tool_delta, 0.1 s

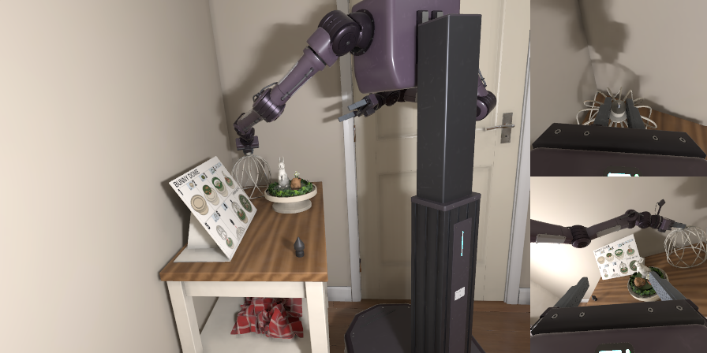R 335 69 1222, -95 23 -23, -12 40 91, 110. L -115 221 1487, -7 58 81, 100 0 8, 26. Base. Camera 448, -3 24 97, 99 12 0

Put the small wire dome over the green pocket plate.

R500500501 L533501473497500502474 B500500500
